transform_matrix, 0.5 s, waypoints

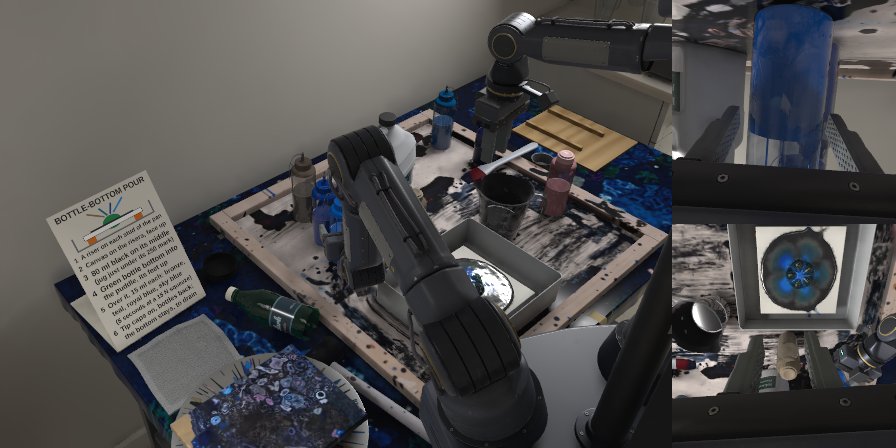R 467 -27 1149, 0 0 -100, -51 86 0, 36. L 647 215 869, 95 -7 -31, 7 100 0, 78. Base. Camera -463 538 1854, 74 -20 -64, -27 -96 0
right matrix: -0.863 -0.505 0.001 0.467 -0.505 0.863 -0.003 -0.027 0.001 -0.003 -1.000 1.149; gripper: 0.036
left matrix: -0.307 0.070 0.949 0.647 0.022 0.998 -0.066 0.215 -0.952 0.001 -0.308 0.869; gripper: 0.078
base: 0.000 0.000 0.000

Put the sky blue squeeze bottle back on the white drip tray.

right matrix: -0.862 -0.506 -0.003 0.466 -0.506 0.862 0.003 -0.027 0.001 0.004 -1.000 1.150
left matrix: -0.307 0.069 0.949 0.610 0.023 0.998 -0.065 0.218 -0.951 0.002 -0.308 0.884
